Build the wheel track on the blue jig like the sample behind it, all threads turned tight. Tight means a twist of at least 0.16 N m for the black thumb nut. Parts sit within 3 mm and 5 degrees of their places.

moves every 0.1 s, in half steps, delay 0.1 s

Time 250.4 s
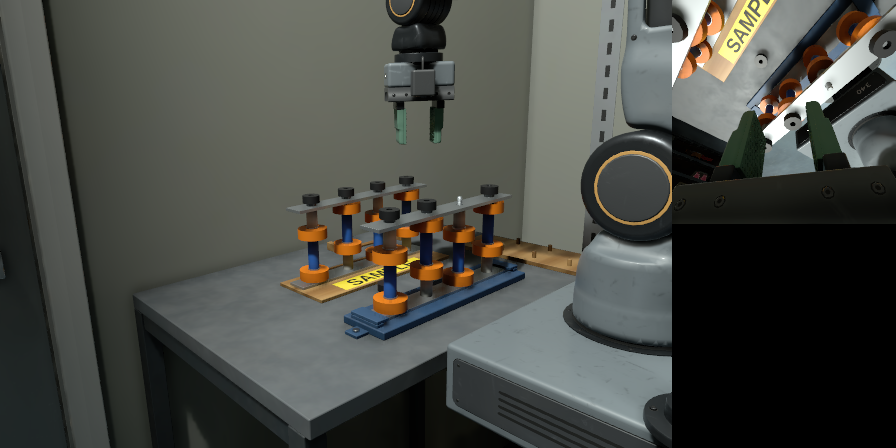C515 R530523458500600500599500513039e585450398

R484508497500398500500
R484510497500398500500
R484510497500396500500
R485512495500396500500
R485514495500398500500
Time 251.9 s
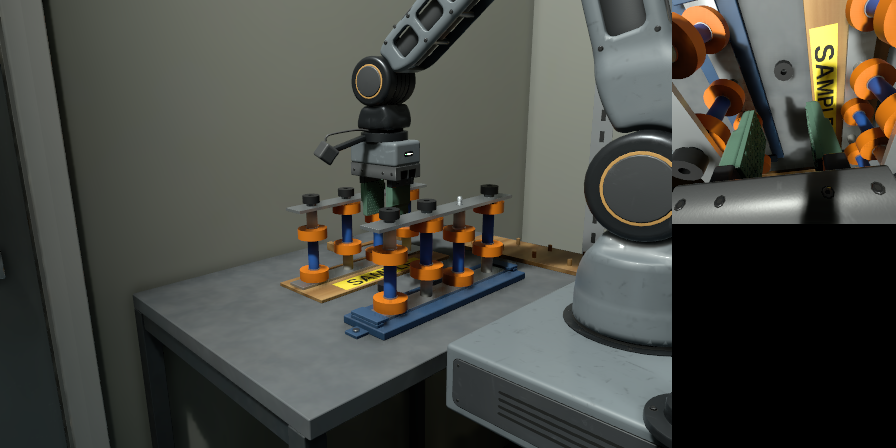C515 R517550455500600500434500575039e570453411

R502576499
R501554498
R501530498
R500510500
hold
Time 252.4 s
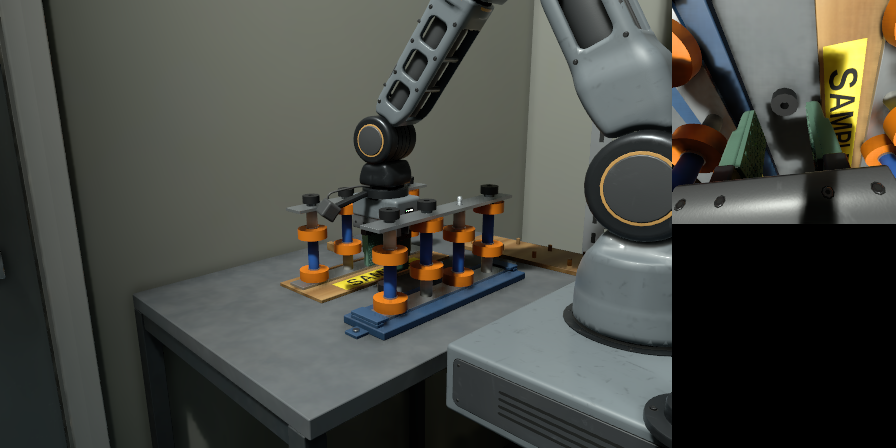C515 R517571454500600500435500576039e561457419

hold
R499508502500496500500
R499520502500492500500
R500534500500492500500
R502540501
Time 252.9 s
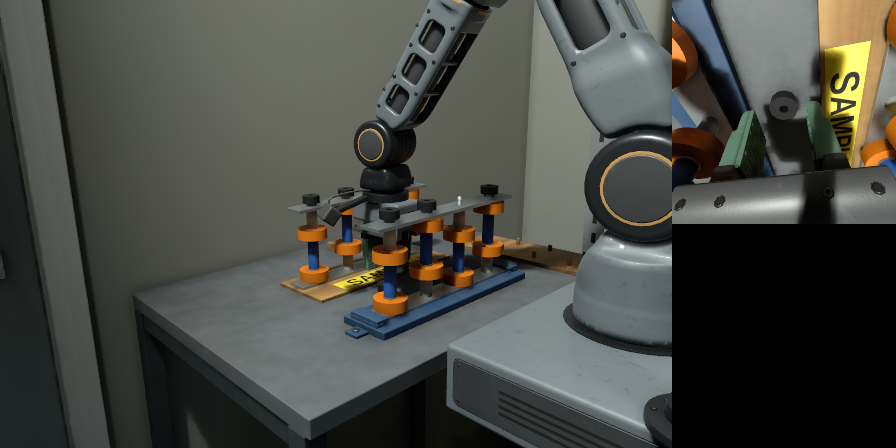C515 R517573455500600500433500574039e560458420

R500534500500498500500
R500524500
R500512500
hold
hold
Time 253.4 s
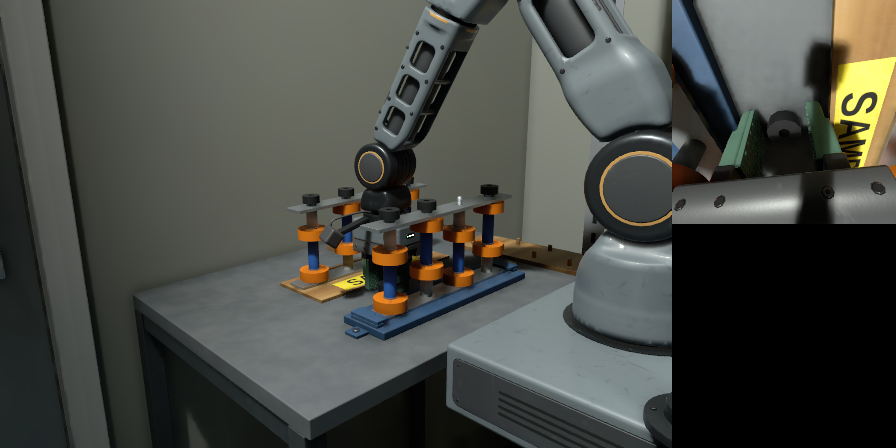C515 R517580455500600500431500572039e555461424

R500500500500500500460
hold
hold
hold
hold
hold
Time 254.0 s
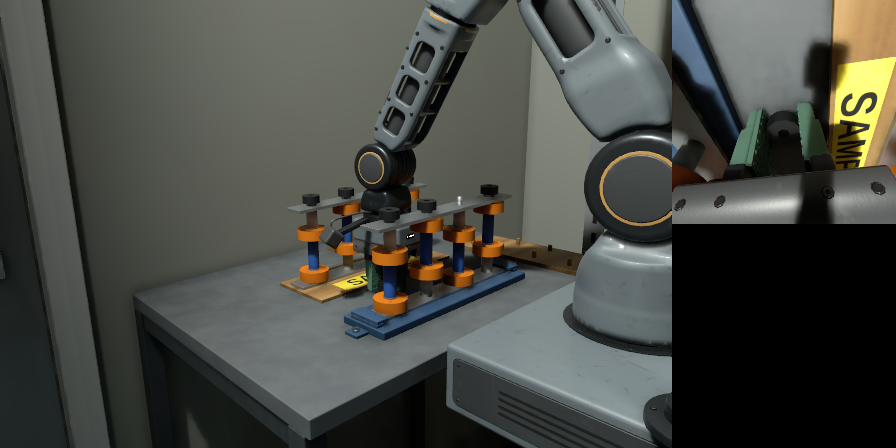C515 R517580455500600500431500572026e555461424

hold
hold
R500488500
R500472500
R500448500
R500428500
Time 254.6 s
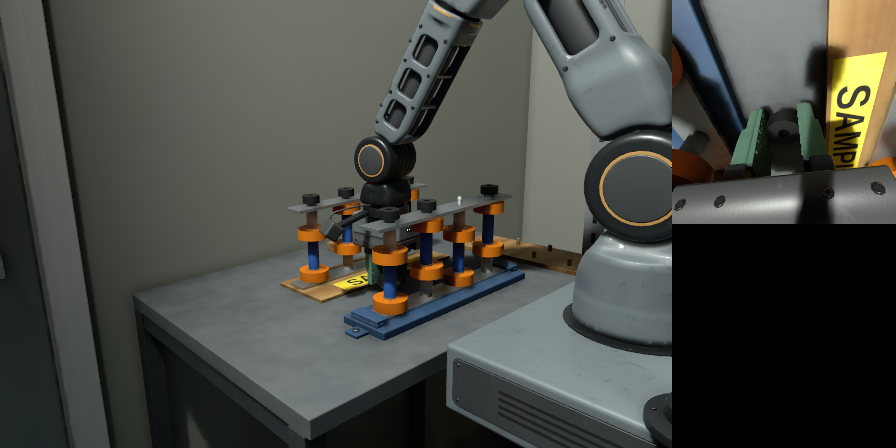C515 R517578455500600500431500572026e557460422

R500410500500502500500
R500402500
R500400500500504500500
R500404500
R508416500
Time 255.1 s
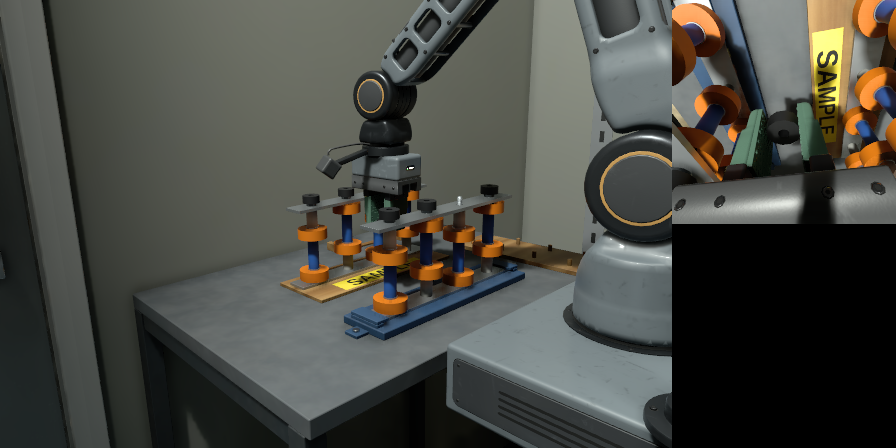C515 R517555455500600500432499573026e569453412

R521432498498502499500
R550454492
R577472488501504498500
R593490484
R588500485500502500500
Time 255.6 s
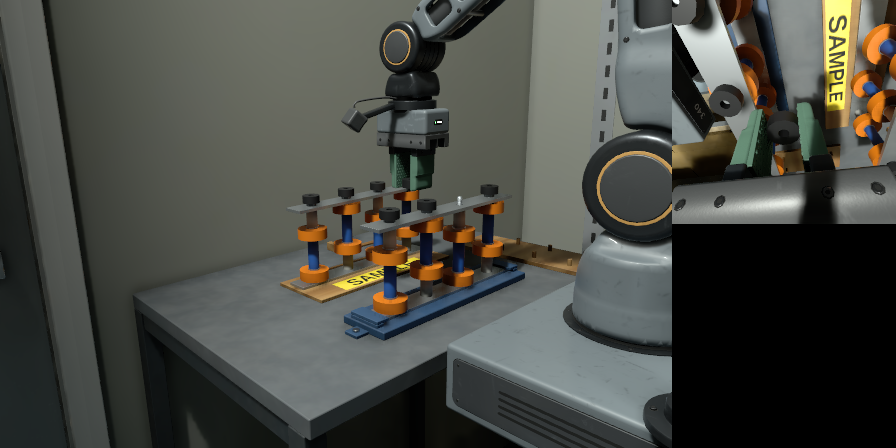C515 R529538453500600500434500575026e582450401

R569506487
R544506492
R521504498
hold
hold
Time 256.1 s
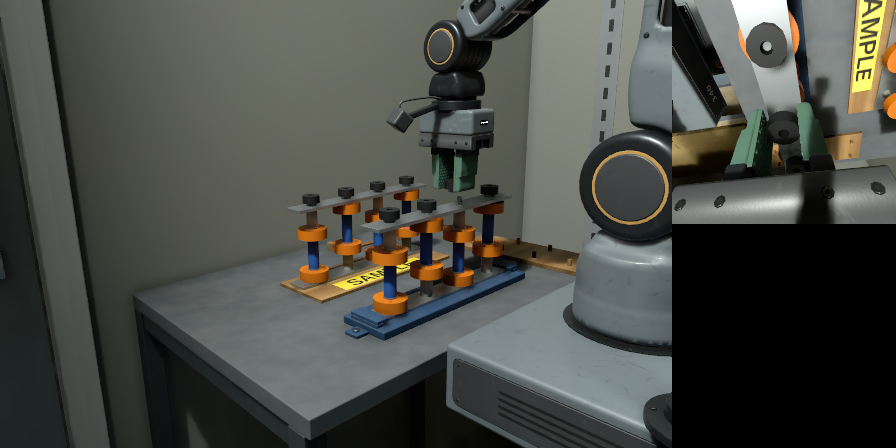C515 R543539451500600500434500575026e590451392

hold
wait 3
R507502504
R514504510
R515504513
R512504510
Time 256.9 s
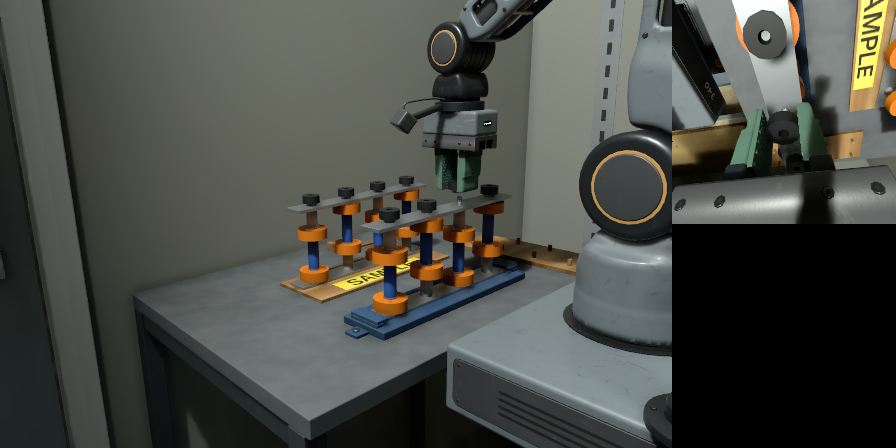C515 R544540452500600500434500575026e590451392

R507506506
R501508502
R500510500
R500512500
R500512500
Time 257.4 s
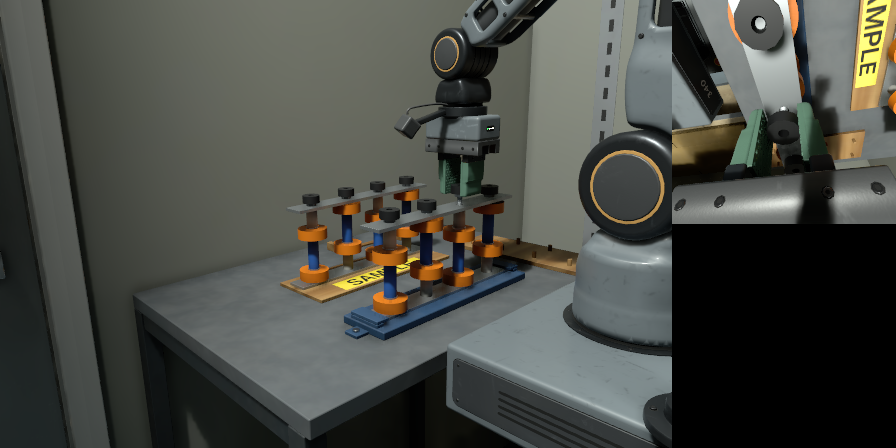C515 R545542453500600500434500575026e589450393

R500508500
R500504500
R500502500
hold
hold
R500502500500544500500
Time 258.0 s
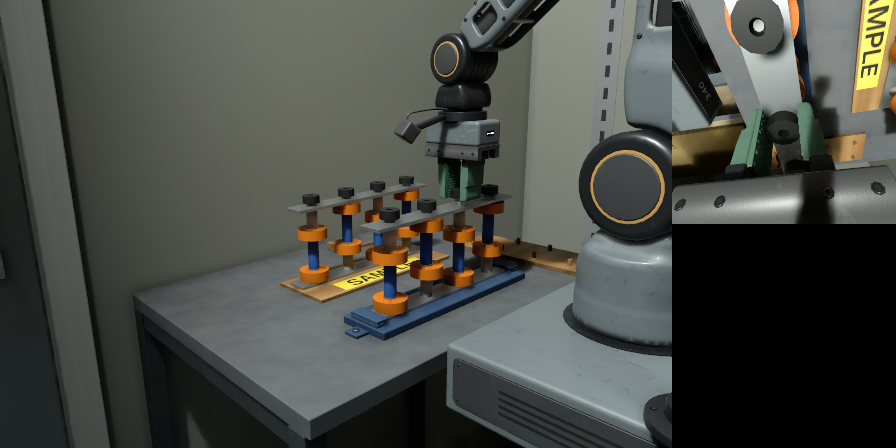C515 R545543453500600500434500575026e588450394

R500502500500588500500
R500502500500610500500
R500502500500610500500
R500502500500610500500
R500502500500610500500
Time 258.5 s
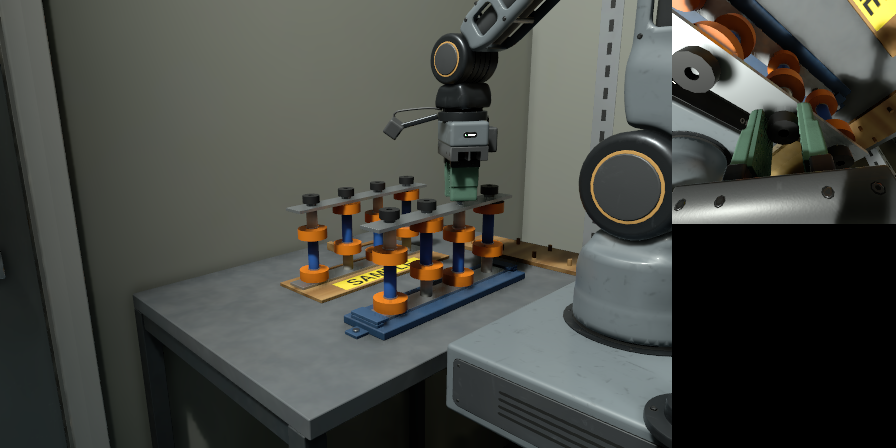C515 R545543453500600500507500600026e588450394

R500502500500612500500
R499502502500610500500
R499502502500610500500
R499502502500610500500
R499502502500610500500
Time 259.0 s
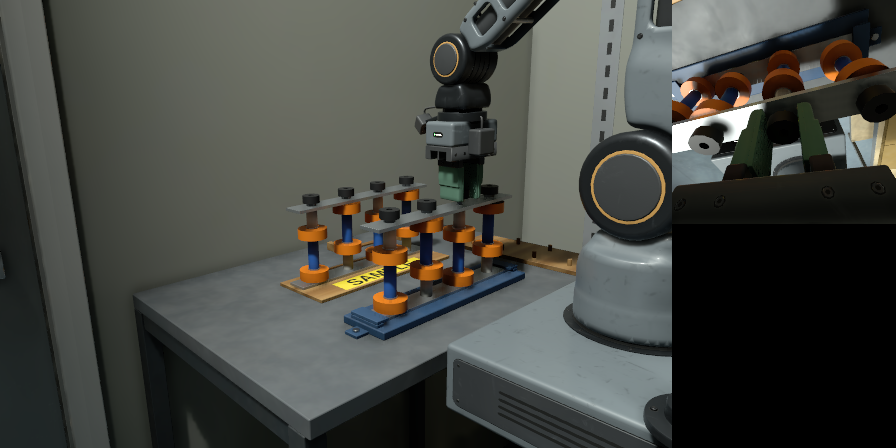C515 R545543453500600500587500550026e588450394

R499502502499612502500
R499502502499610502500
R501502502500610500500
R501502502500610500500
R501502502500604500510
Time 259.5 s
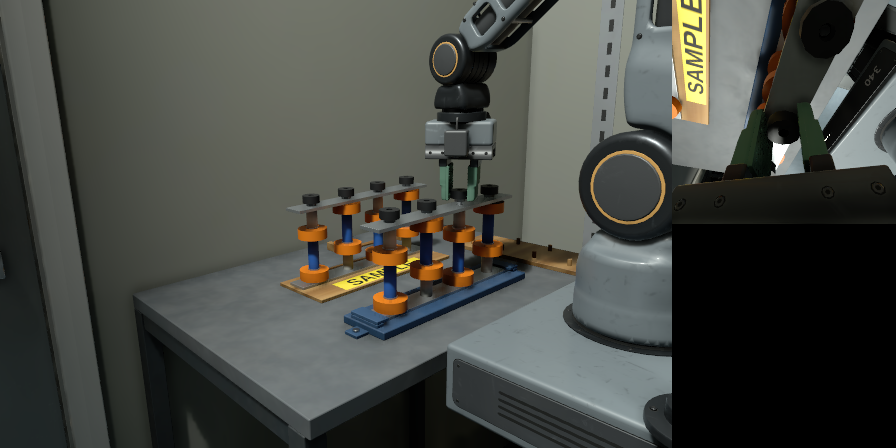C515 R545543453500600500594500465026e588450394

R501500502500568500506
hold
hold
hold
hold
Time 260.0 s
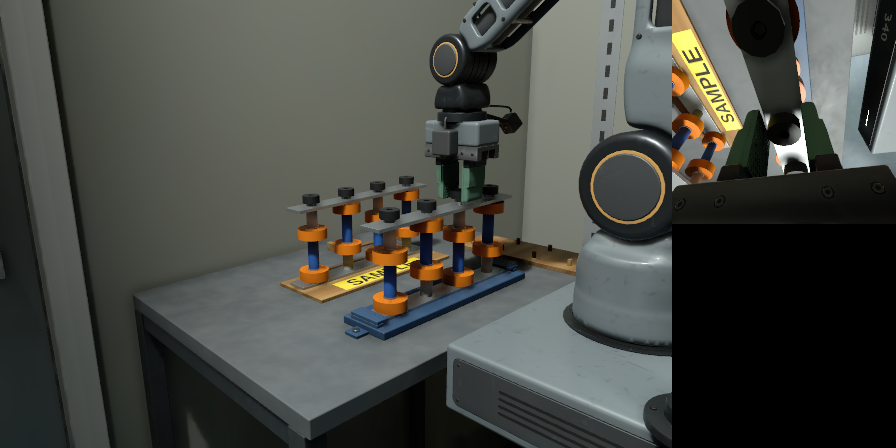C515 R545543453500600500566500425032e588450394

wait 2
R489500482
R485500473
R513500500500502500500
R547502533
R538502539
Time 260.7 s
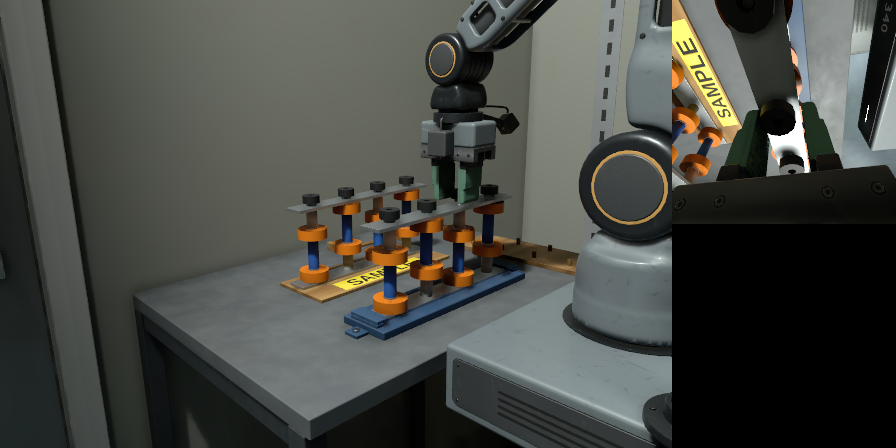C515 R544543451500600500566500425033e589450393

R506502523500500500500
R466500490
R444500462
R460500459
R496500478
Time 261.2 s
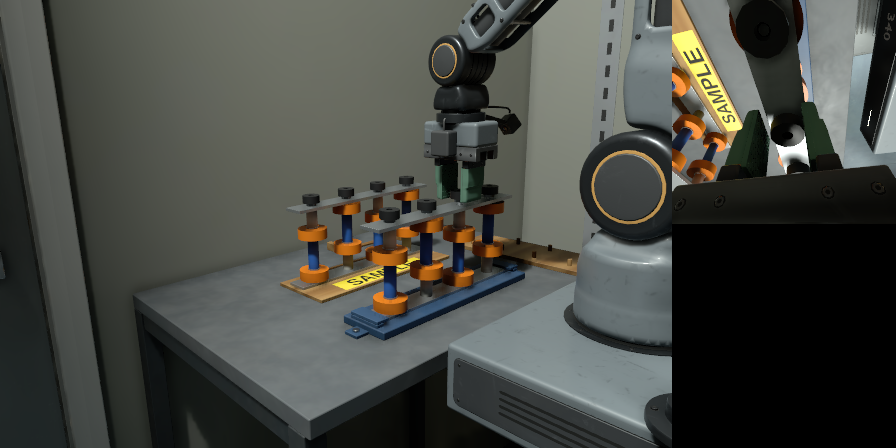C515 R543544452500600500566500424032e588450395

R536500511
R557500540
R540500541
R506500523
R464500489
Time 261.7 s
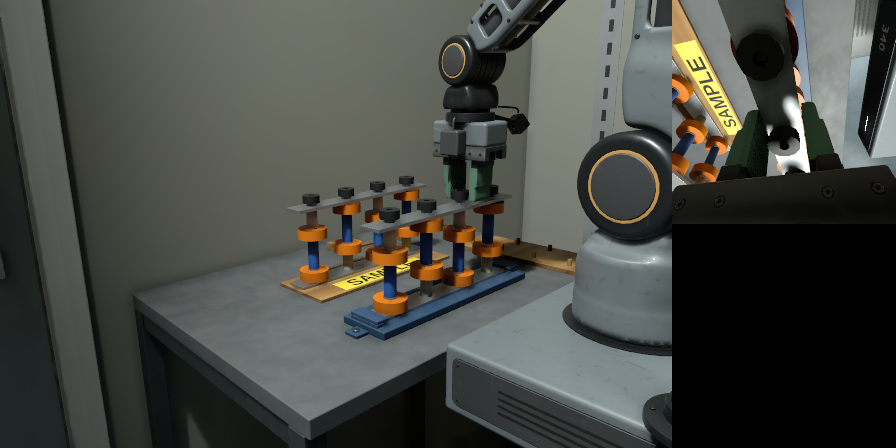C515 R549544456499600500565500424032e588450394

R445500460
R460500459
R496500478
R536500511
R557500540
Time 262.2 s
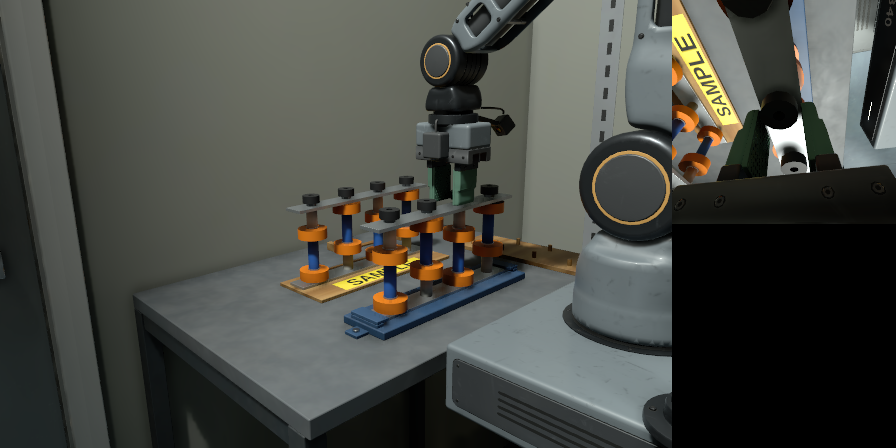C515 R542544450500600500566500424032e589450394

R540502539
R506502523
R464500489
R443500462
R460500459
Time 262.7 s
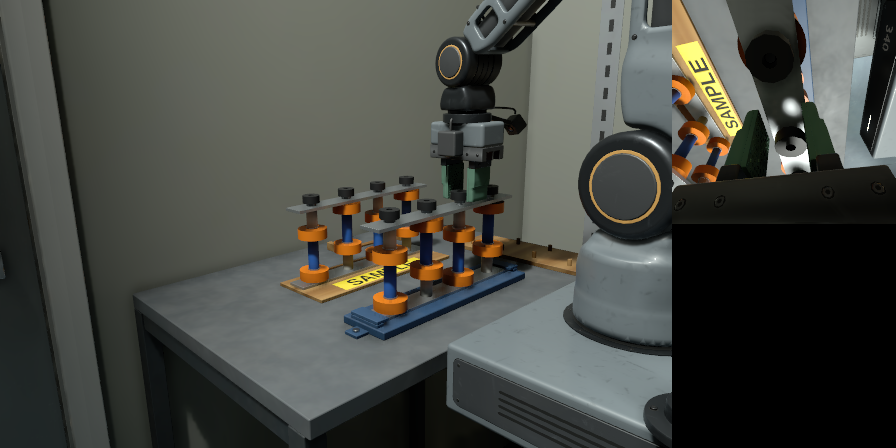C515 R546544455500600500566500424033e587450396

R494500477
R536500511
R557500540
R540500539
R506500523
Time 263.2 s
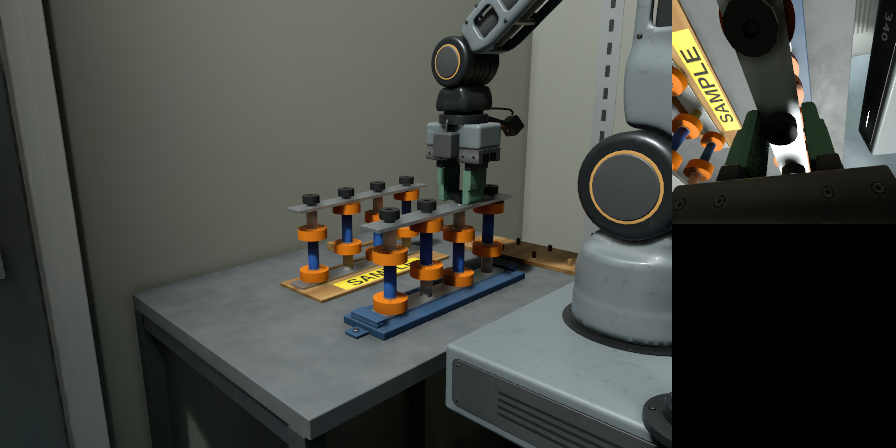C515 R547544454500600500566501425032e588450394

R464500489
R444500462
R462500461
R494500477
R536500511
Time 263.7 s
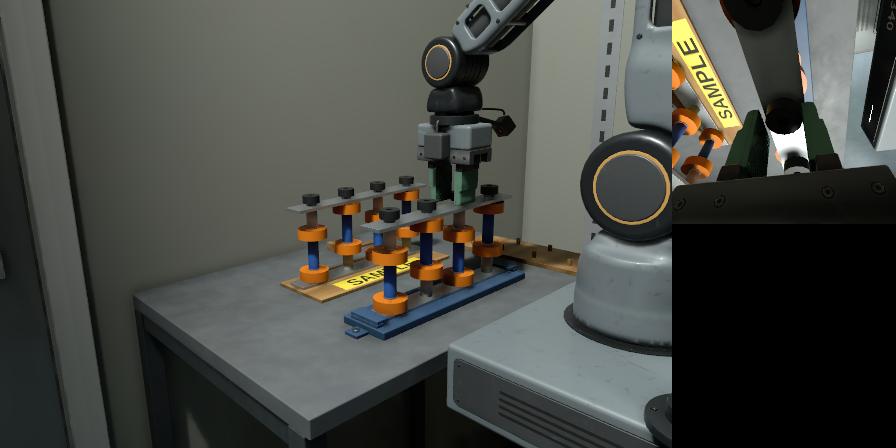C515 R542544451500600500565500424032e588450395

R557500538
R540502541
R506502523
R464500489
R446500463
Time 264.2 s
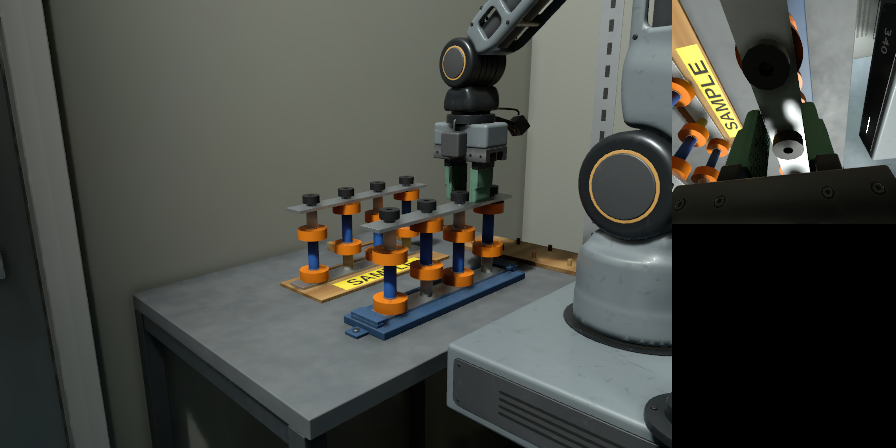C515 R548544457500600500565500424032e587450396

R472498475
R510500501
R522500511
R511500505
hold
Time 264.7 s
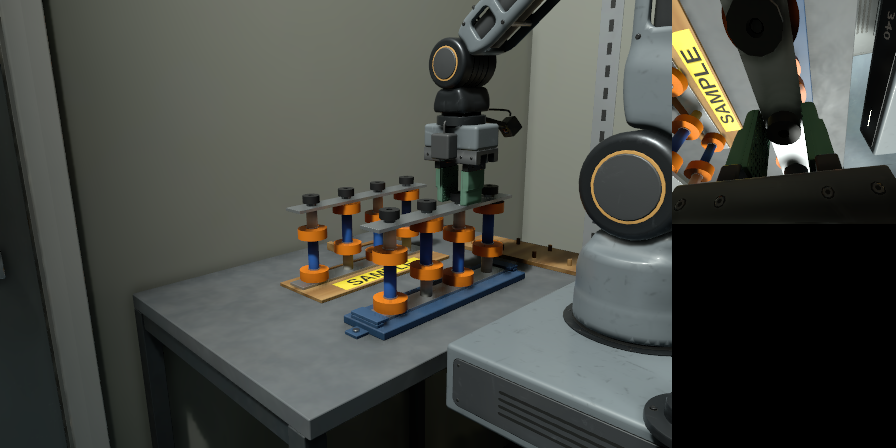C515 R545544453500600500565500424032e588450395

hold
hold
hold
hold
R488500484
R485500475
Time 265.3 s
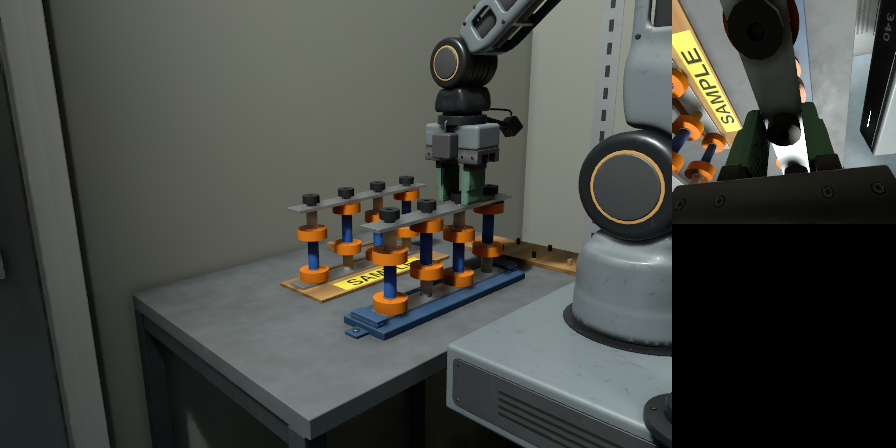C515 R545544453500600500565500424032e588450395

R513500500
R547500533
R538500539
R506500523
R466500490
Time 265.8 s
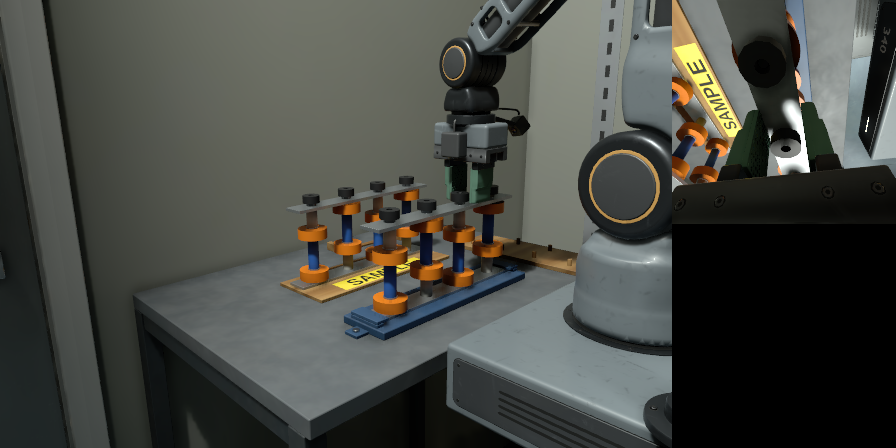C515 R549544456500600500565500424032e588450395

R446500463
R470500476
R510500503
R522500511
R513500504
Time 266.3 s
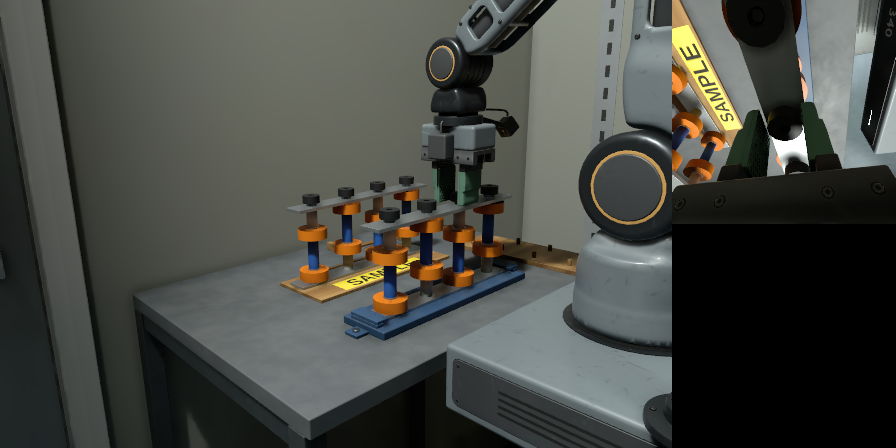C515 R545544453500600500565500424032e588450395

hold
R499500502500500500483
hold
hold
hold
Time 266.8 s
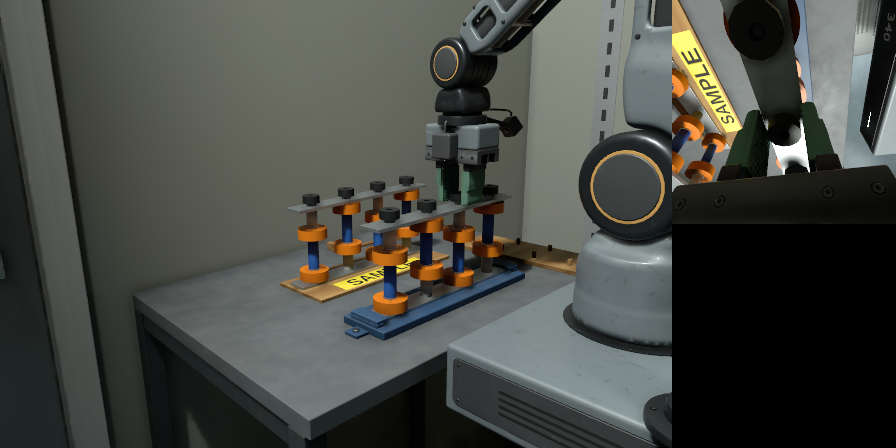C515 R545545453500600500565500424032e588450395

hold
R500500500
hold
hold
R500500500500530500500
R500500500500556500500
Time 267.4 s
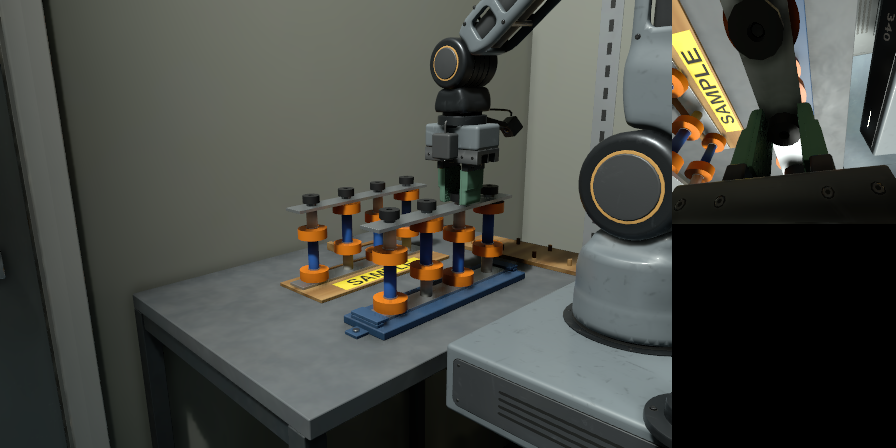C515 R545545453500600500564500423026e588450395

R500500500500546500500
R500500500500522500500
hold
hold
R500500500500502500513
hold
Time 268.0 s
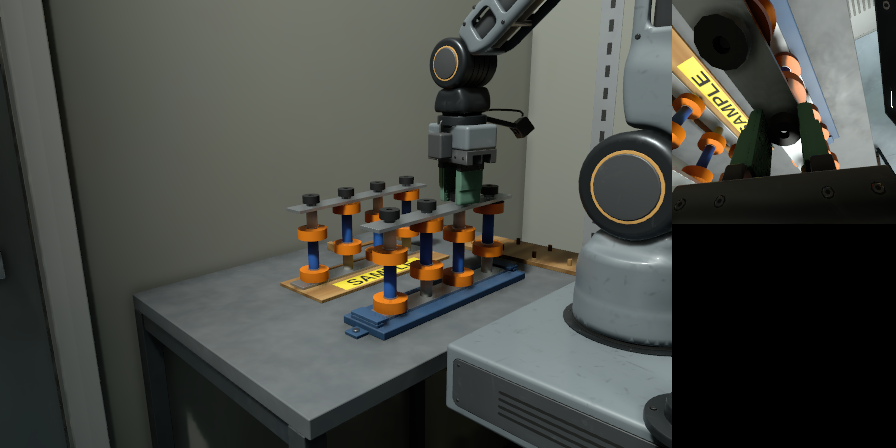C515 R545545453500600500543500410026e588450395

hold
hold
hold
hold
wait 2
R500488500
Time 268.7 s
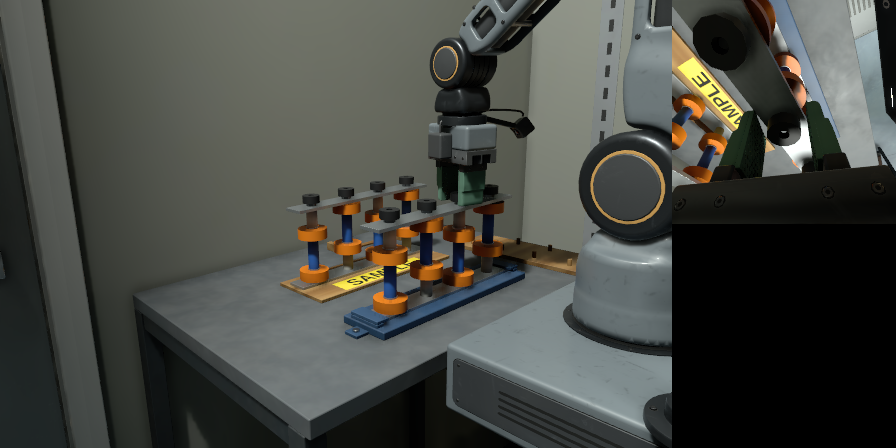C515 R545545453500600500543500409039e588450395

R502474501
R506458495
R509444490
R516430480
R524424470
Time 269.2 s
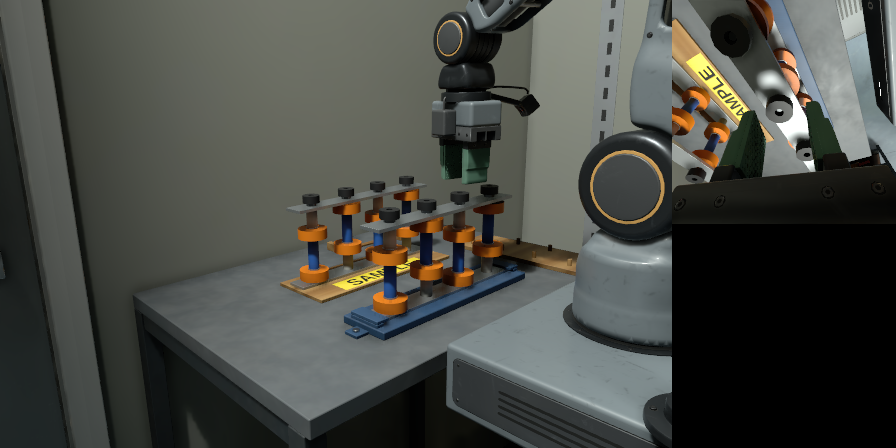C515 R547534452500600500543500410039e591451390

R527426466
R526434470
R520452477
R513468485
R506486493
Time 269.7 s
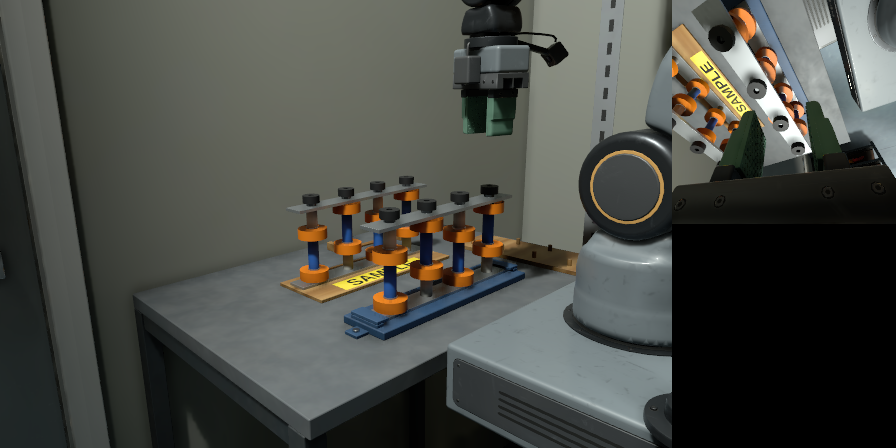C515 R553518444500600501543501409039e601455376

R502496499
hold
hold
hold
hold
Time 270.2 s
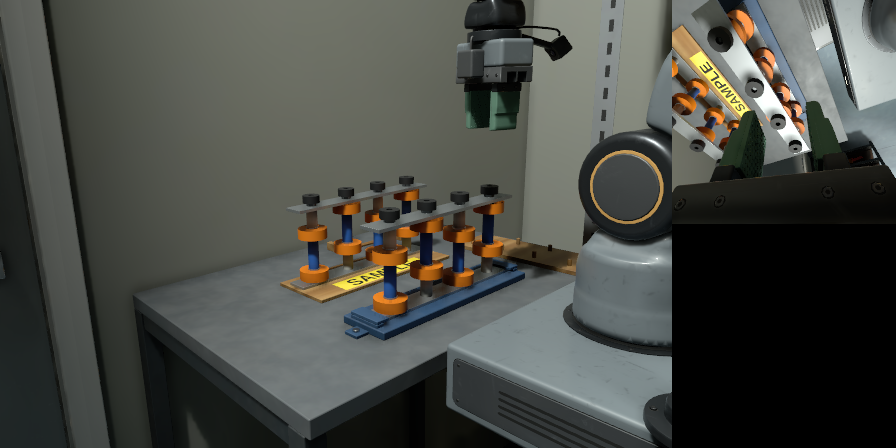C515 R553517444500600500543500409039e601455375

hold
hold
hold
hold
hold
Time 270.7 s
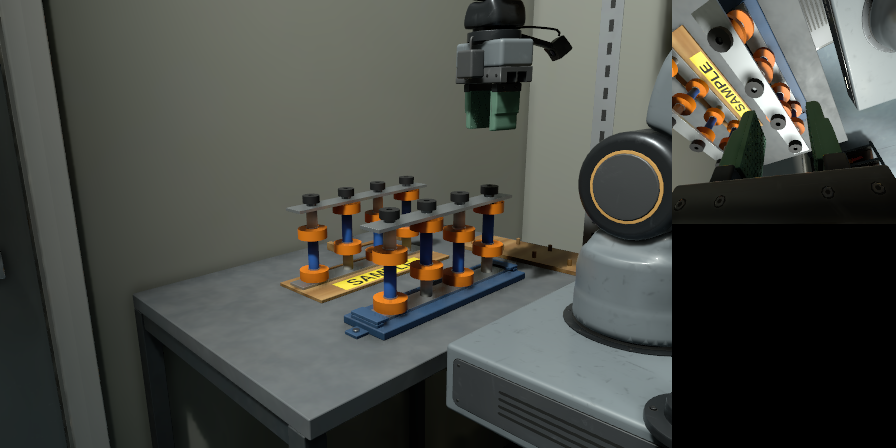C515 R553517444500600500543500409039e601455375

done
